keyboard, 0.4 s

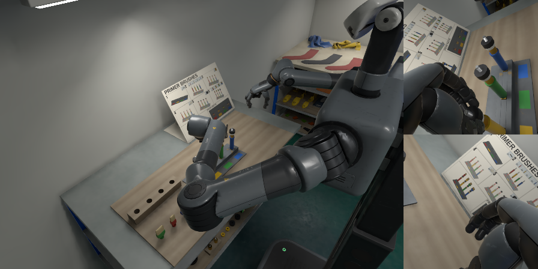R 238 701 1086, 0 100 1, -96 0 26, 55, tips 16 10 124, 27 82 124, 6 82 124, -13 40 67. L -9 720 803, 0 100 0, -13 0 -99, 17, tips 18 -30 123, 25 -63 124, 6 -63 124, -13 -42 56. Camera 875, -4 63 78, 100 6 0

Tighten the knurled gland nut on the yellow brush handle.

R> x1 L> s1 e18 x15 thumb -2 0 0 ring 0 -1 0
